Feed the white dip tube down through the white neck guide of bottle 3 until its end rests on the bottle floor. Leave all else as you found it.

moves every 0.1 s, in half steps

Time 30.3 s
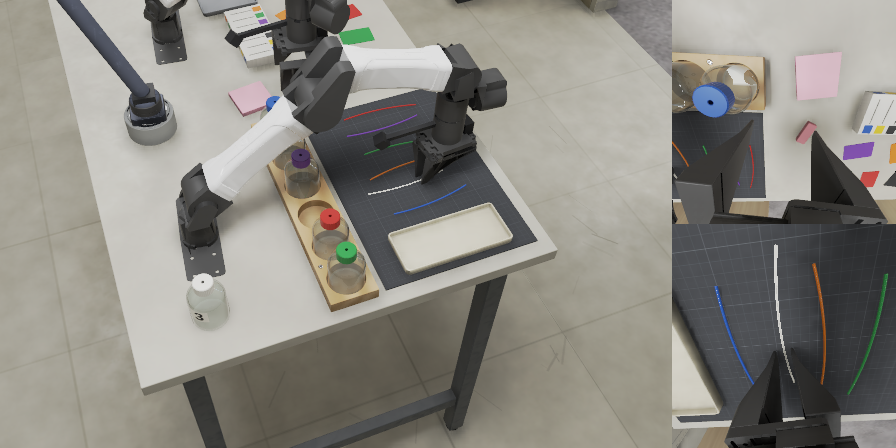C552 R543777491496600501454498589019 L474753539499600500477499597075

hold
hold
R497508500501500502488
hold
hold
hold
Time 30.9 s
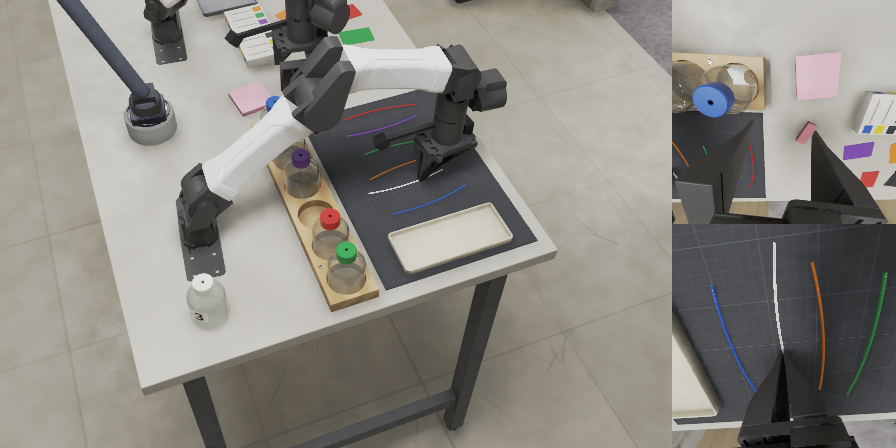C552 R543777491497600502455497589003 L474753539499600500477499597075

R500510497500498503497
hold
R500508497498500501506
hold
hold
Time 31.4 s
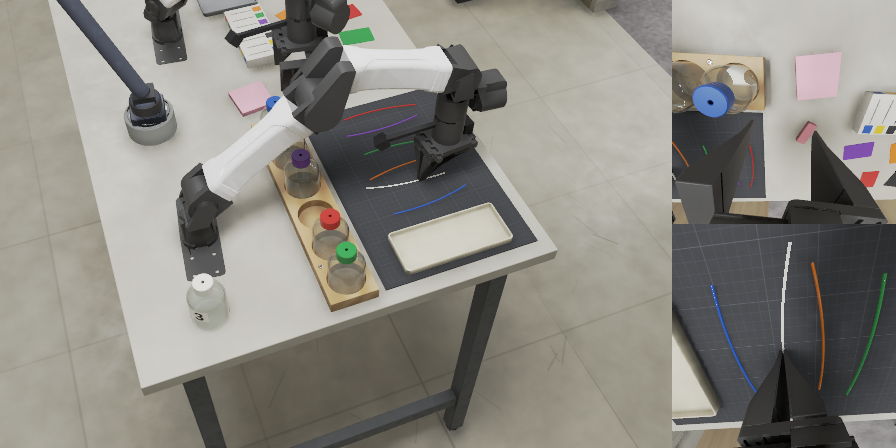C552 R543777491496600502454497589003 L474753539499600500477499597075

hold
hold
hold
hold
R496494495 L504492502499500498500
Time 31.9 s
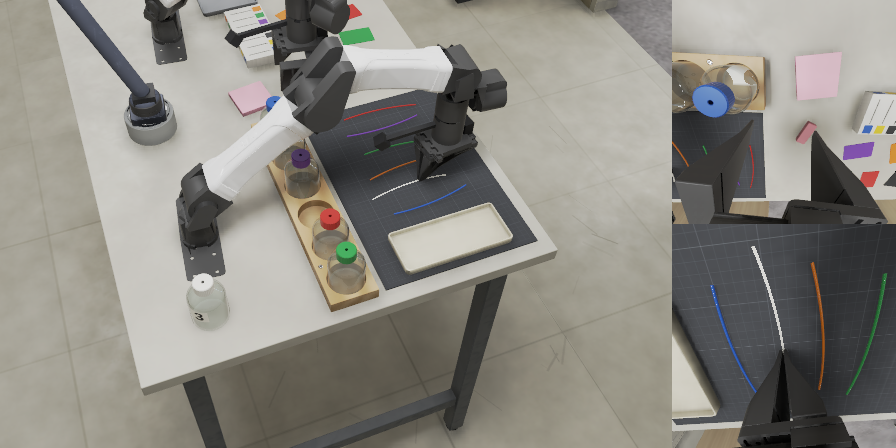C552 R543777491496600502454496589003 L474753539499600500477499597075

R491476495499500498500 L510484502496500495500
R482452491499500493500 L519476510491504492500
R476432486500502487500 L525470521486508489500
R476432489501502486500 L530468530479514484500
R479448494501504486500 L528470531475520479500
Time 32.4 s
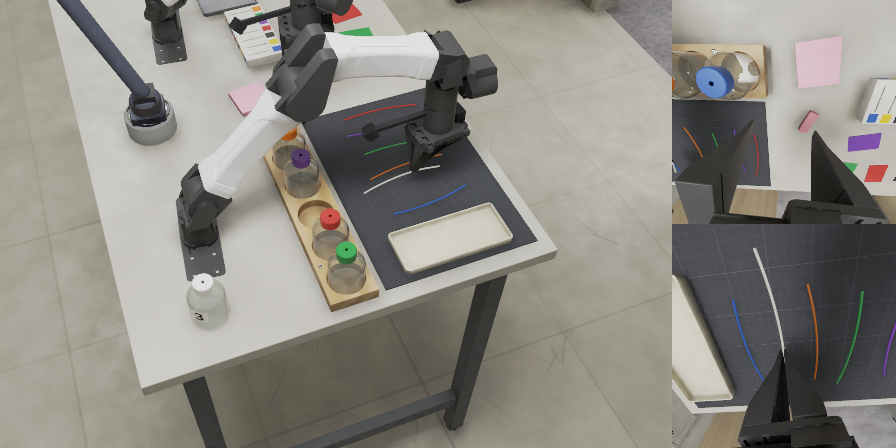C552 R538766490501600502454499589003 L478749543506599492483509598075

R483470501503506487500 L521474522475526476500
R484482508504510489500 L513476510477528475500
R484480513508512488500 L510476500480528475500
R486470514511514486500 L508472491480530475500
R481460515516514485500 L505470481481530474500
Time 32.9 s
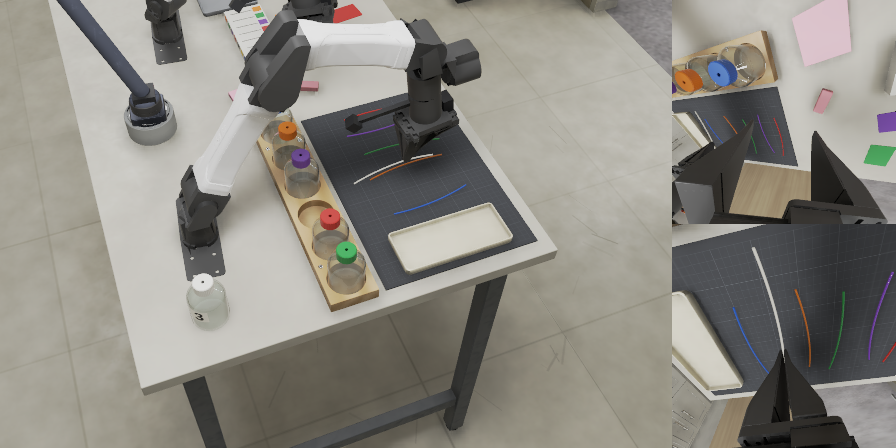C552 R534761491511599507462498592003 L482743545521593471509528596075

R474452519519516482500 L503466475481530474500
R466442522522516482500 L502466470481528474500
R461436522523518481500 L498466463481530474500
R454428522525518480500 L492466455480532475500
R444424523528518480500 L492462449480532475500
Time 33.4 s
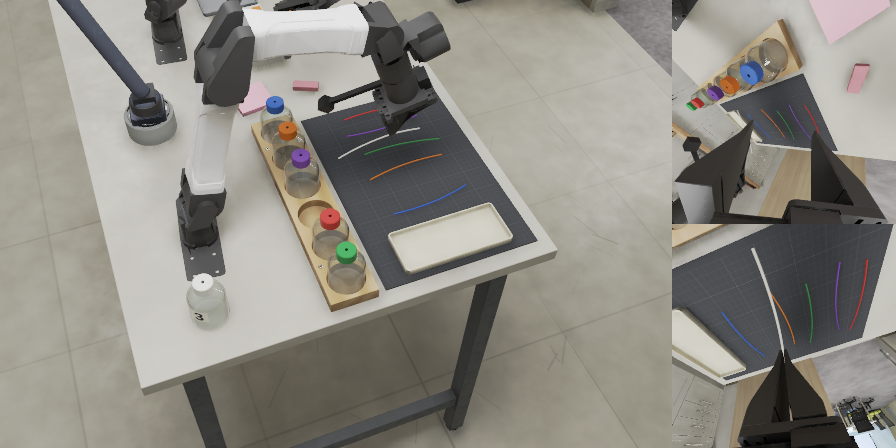C552 R526746496529593521474486596003 L482735537529582451539537584075

R436420526528520477500 L493462447481530477500
R431422526527520476500 L493464447479528478500
R425428525525520474500 L494470451479526481500
R426438524524520473500 L497474456480524482500
R435450522523522471500 L501480463483520485500
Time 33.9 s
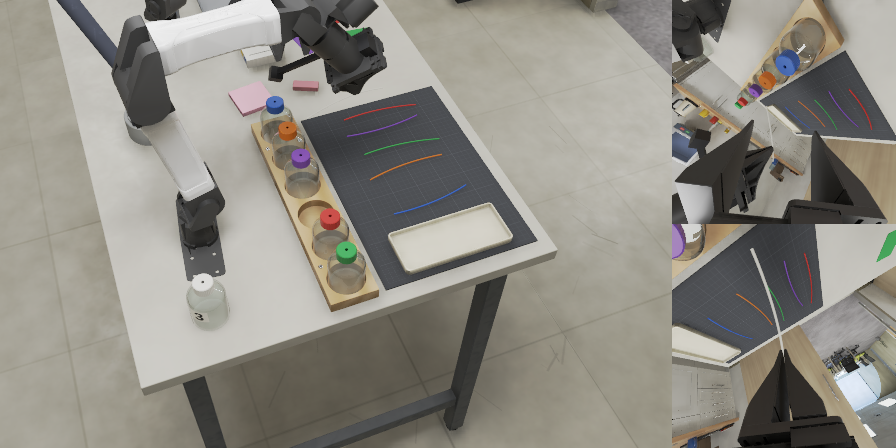C552 R510728502552578534485469594003 L481728525529567432563541567075

R446460519521522472500 L504484471484516487500
R456468515521524472500 L509488480484512487500
R463476515523522474500 L509490485487512487500
R470482511524520478500 L509492492490512488500
R475486507523516484500 L512490498490510488500
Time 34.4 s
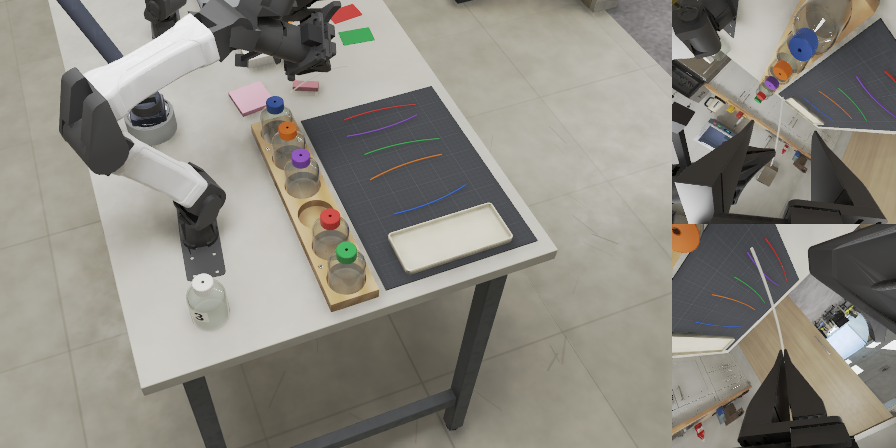C552 R499720506574557536493454588003 L483726520527556422573541554075

R481490502520510486500 L510488500491506486500
R486494501515506490500 L504488499494506489500
R492496499509504495500 L501490502496504493500
hold
R500500500 L500494500
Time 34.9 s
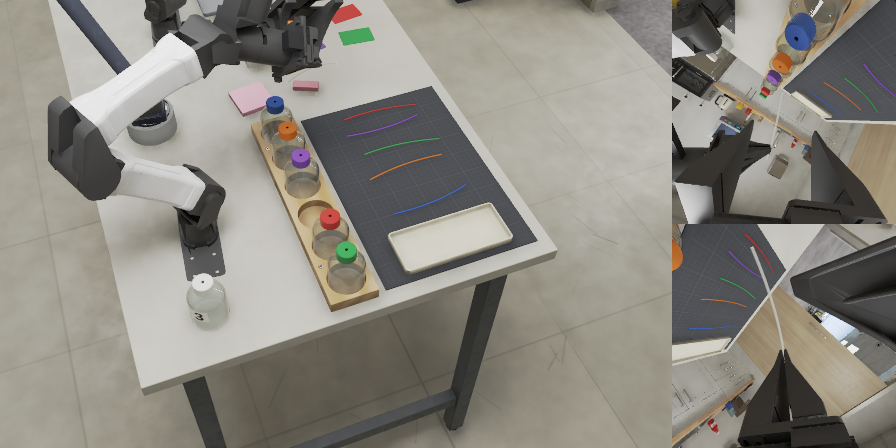C552 R496718507579548538494445583003 L484724519527552419578538550075

hold
L502494499497500497482
L504498486
L508506475497500500465
L508510465498500501500
L508512462500498503482
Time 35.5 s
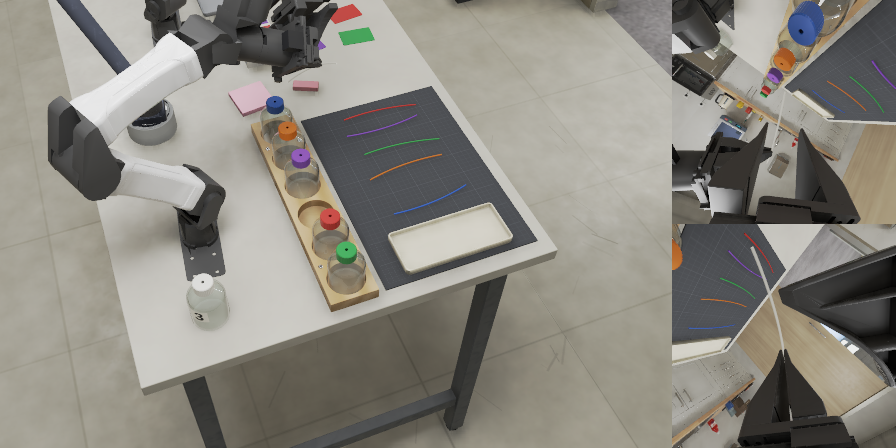C552 R496718507579548538494445583003 L485725515527551418578538550029

L508508468
L507506477
L506502485
hold
L503498495
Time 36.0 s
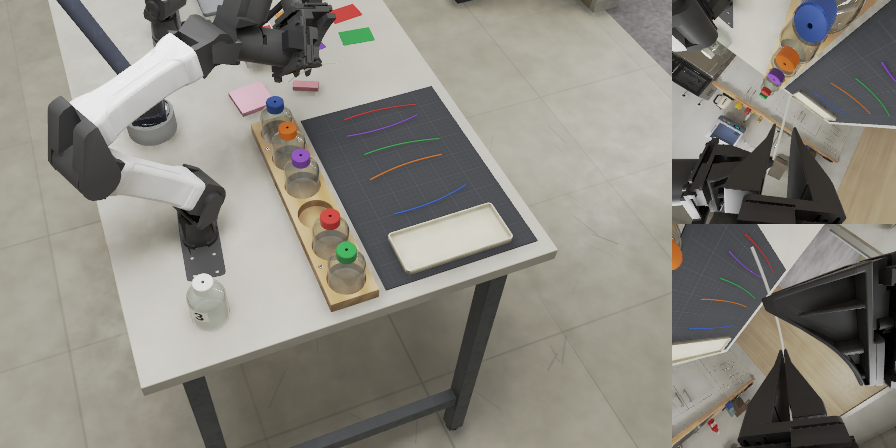C552 R496718507579548538494445583003 L486727511527551418577539550022

L503498495499500498484
hold
hold
hold
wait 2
R500500500500498503529
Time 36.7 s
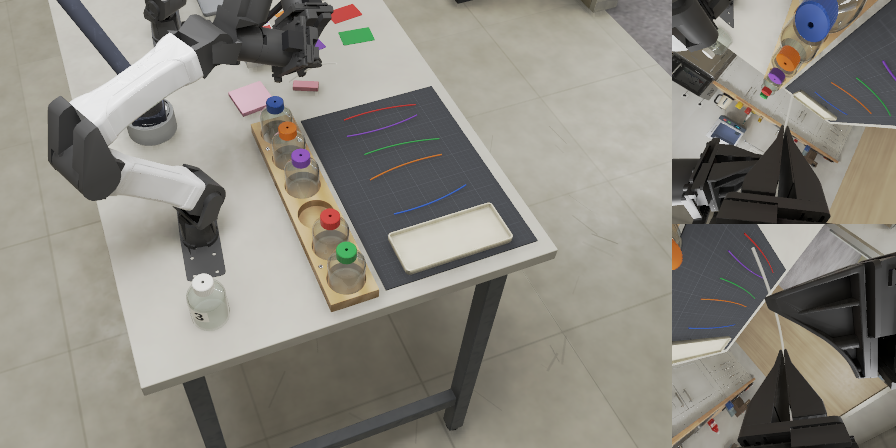C552 R496718507579548538494445583007 L486727511527551418578539550002

R500502500499496508500
R501500502500492513500
R504498502500490516500
R504498502499484521500
R501500502499482527500
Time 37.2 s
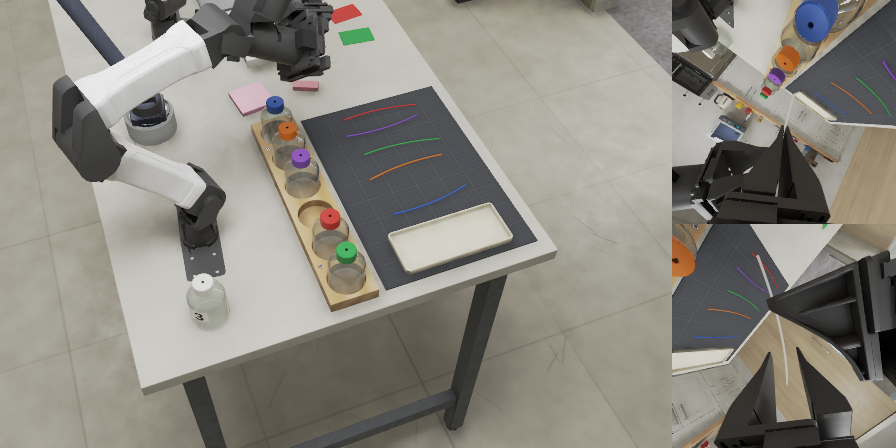C552 R496719507568559544494445583032 L486727511527551418578539550002

R501502502498480530500
R500500503498478533500
R501500502498478533500
R500500500498478533500
R500500500498478533500
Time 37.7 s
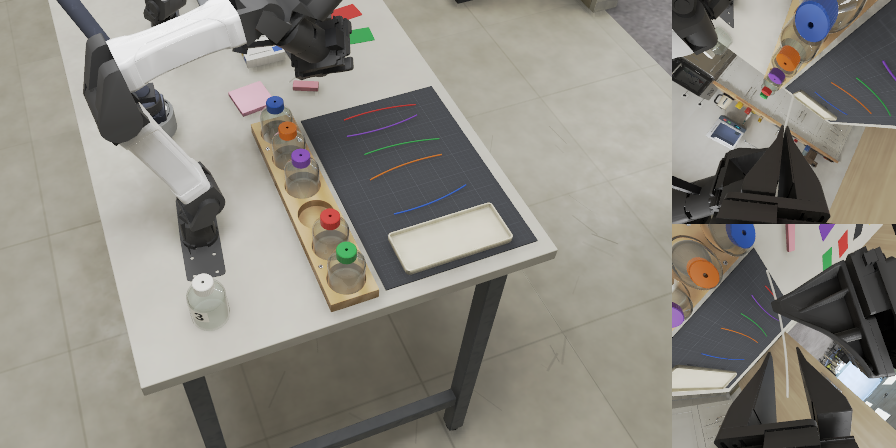C552 R496720507540575553494445583032 L486727511527551418578539550002

R500498500498478533500
R500498500498478533500
R500500500500478531500
R500500500500482526500
R500500500500488518500
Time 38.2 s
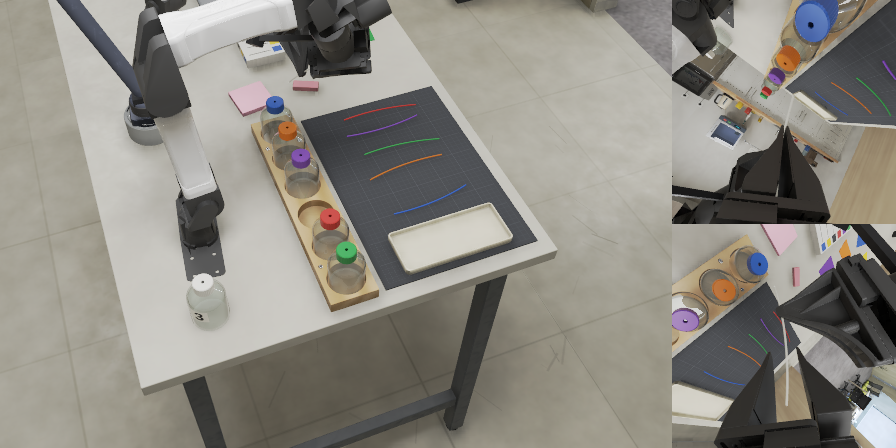C552 R496720507511582556494444583032 L486727511527551418578539550002

R500498500499494511500
hold
hold
R503496500507502502500
R506494501513506507500
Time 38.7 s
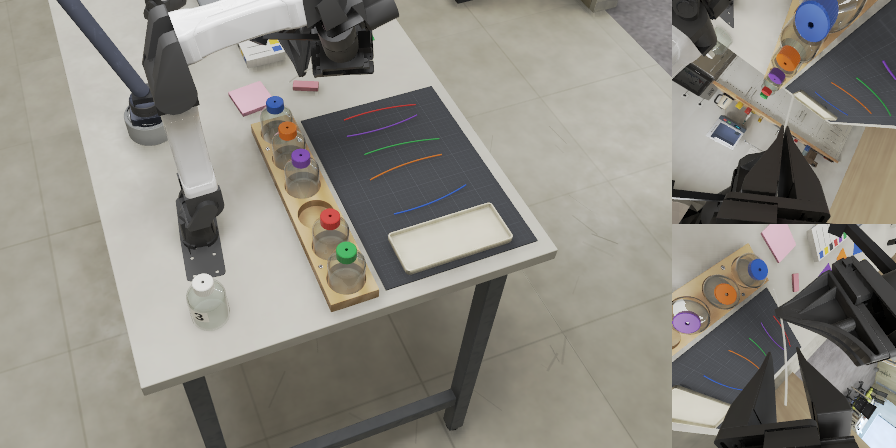C552 R496719507508581558496442582032 L486727511527551418578539550002

R506496501513508507500
R504498502511508507500
hold
hold
hold
R502500499502500499474
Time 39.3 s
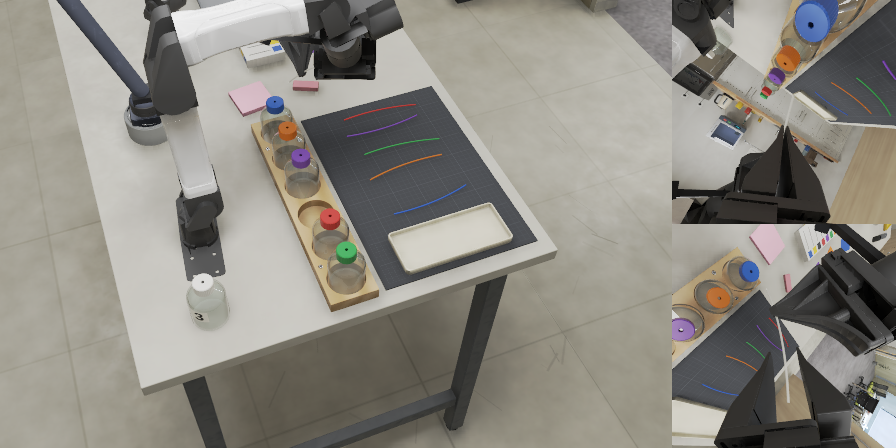C552 R497719508507578562502438578032 L486727511527551418578539550002

hold
hold
hold
hold
hold
R500498500 L503500497500498500527
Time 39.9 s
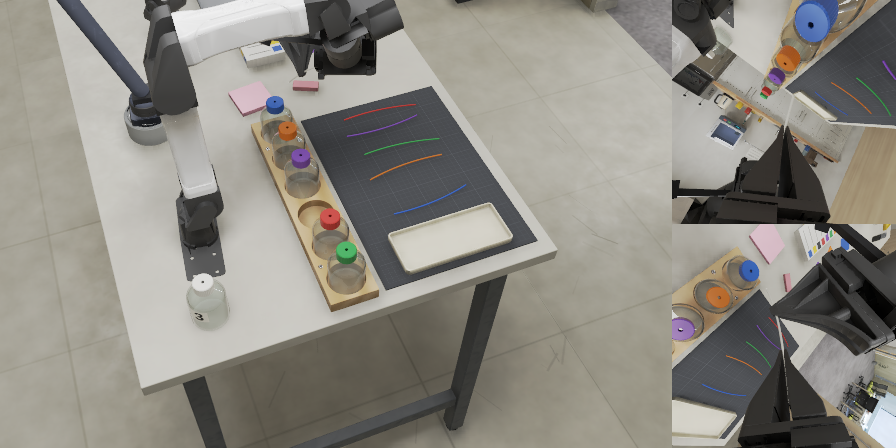C552 R497719508507578562501438578002 L486727511527551418577539550002

hold
hold
L502500496
L501496504499500498500
L498492520
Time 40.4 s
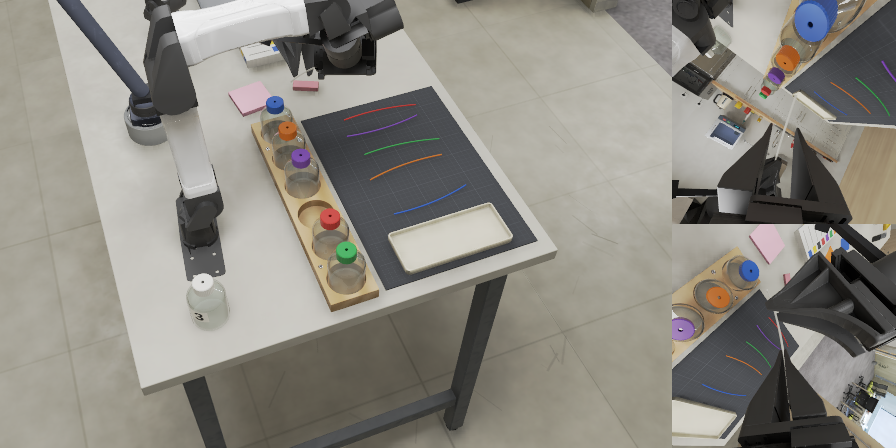C552 R497719508507578562502438578002 L486726512528551418577539550029

R504500486499508498500 L492490525499500498500
R509502464493518498500 L492488522
R506506441489528499500 L494490515
R490510428486534501500 L496494511499498498500
R470512419485538504500 L495498509
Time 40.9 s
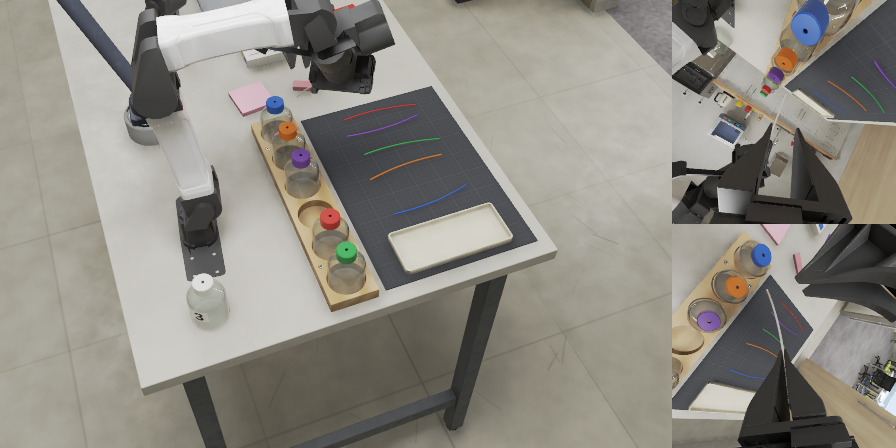C552 R497720496519583553517444581002 L485725516529550418577539551029

R455512413484538503500 L496500508
R452510413486538501500 L498498507
R455510416484538500500 L499498506500498500500
R460510422483538501500
R463512427483536501500
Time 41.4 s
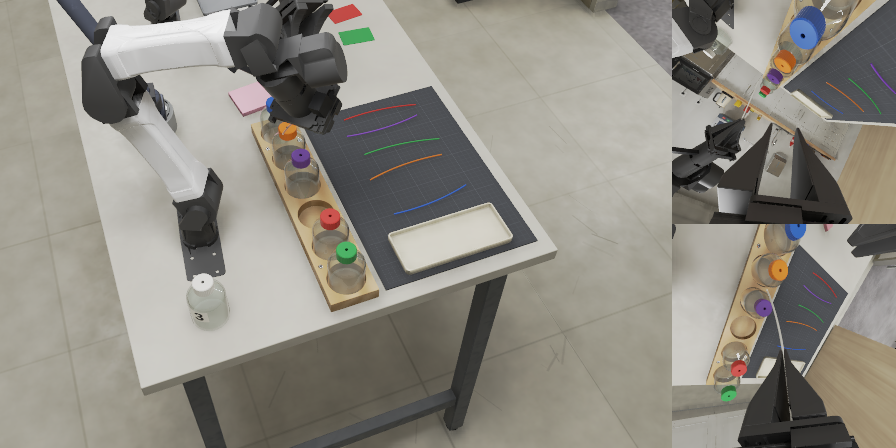C552 R488722475533588533543455578002 L485726516529550419577539551029

R467510431484536503500 L499494506
R471508436483536504500
R474508439483536504500
R474508439484536503500 L498498504
R472508437484538503500
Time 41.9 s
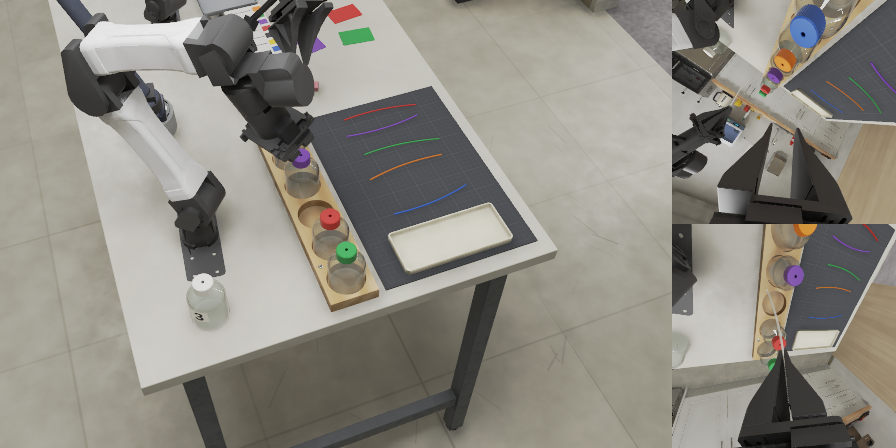C552 R482724459539592508567466566002 L485725517529550419577539551029

R474506439484538505500 L499498506
R473504442484538505500
R474502446485536504500
R474500446485536504500 L497496505
R473500447485538504500
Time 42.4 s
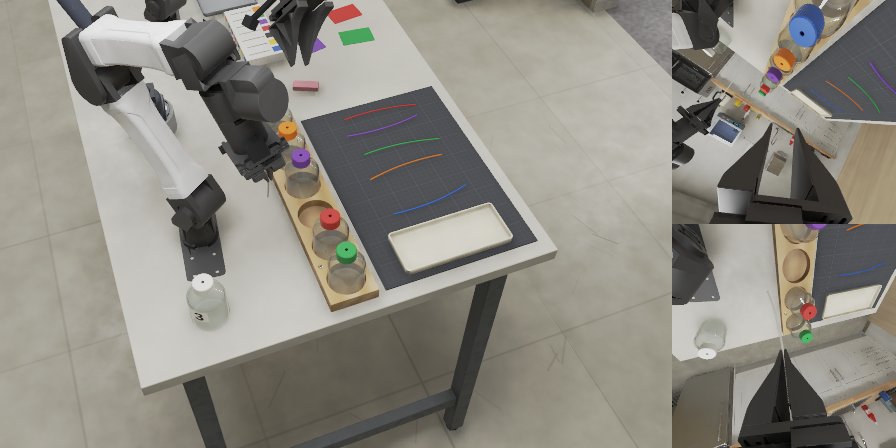C552 R476725445534593484586477546002 L485725517530550419576539552029

R473500447485538504500
R471498449484538505500 L497498505
R471496449484538505500
R471492449484538503500
R470488447484538503500 L497500503500500500500
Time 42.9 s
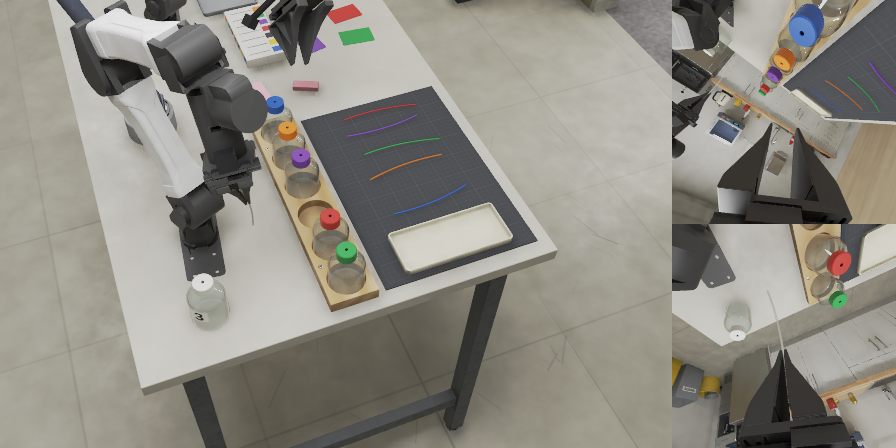C552 R469724433521590463597485518002 L485725517530550419576539552029

R470486447484538503500
R470484450484538503500 L499498506
R466484453483540504500
R463486455483538504500
R459486459483538504500
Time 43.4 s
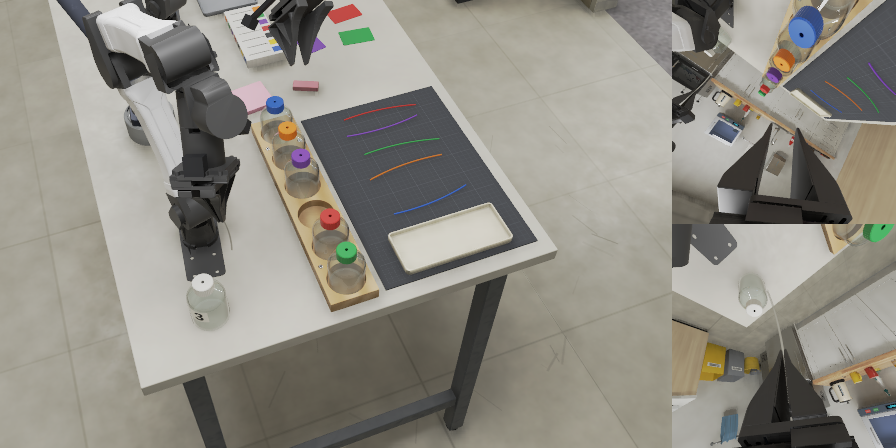C552 R460721422502585447599490488002 L485725517530550419576539552029

R460488463484536503500
R462490472487530503500
R466490481490524503500
R471494490493520504500
R481496492494512502500
